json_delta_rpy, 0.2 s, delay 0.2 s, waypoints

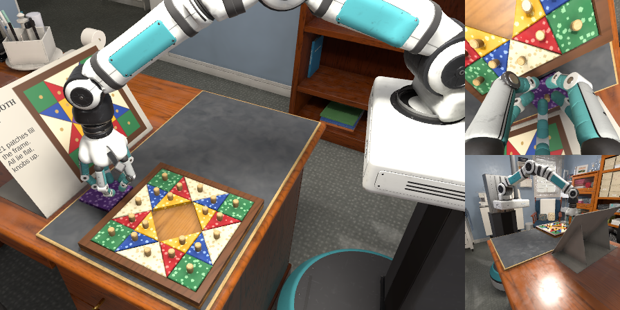R 694 231 91, -1 0 -100, 100 -4 -1, 28, tips 0 -22 146, 21 -7 146, 13 18 147, -13 18 146, -21 -7 147. Base. Camera 241 770 704, 23 -74 -63, -95 -30 1

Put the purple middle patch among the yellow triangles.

{"arm": {"position": {"x": 46.5, "y": -24.5, "z": -5.9}, "rotation": {"roll": 0.1, "pitch": -0.7, "yaw": 0.5}, "thumb": {"thumb_x": 0.0, "thumb_y": -0.1, "thumb_z": 0.0}, "index": {"index_x": -0.5, "index_y": -0.1, "index_z": 0.0}, "middle": {"middle_x": 0.1, "middle_y": 0.4, "middle_z": 0.1}, "ring": {"ring_x": 0.1, "ring_y": -0.2, "ring_z": 0.0}, "little": {"little_x": -0.2, "little_y": 0.0, "little_z": 0.0}}, "base": {"forward": 0.3, "left": 0.4, "turn_left": -0.1}}
